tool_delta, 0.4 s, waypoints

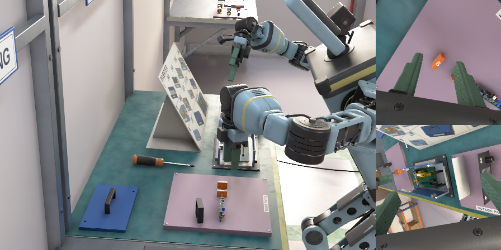R 187 699 2046, -29 65 -70, 5 74 67, 110. L 151 794 1486, 0 100 0, 34 0 -94, 42. Base. Camera 877, 1 41 91, 100 -3 0

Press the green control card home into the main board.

R500500500 L449578501499499415500 B500500500
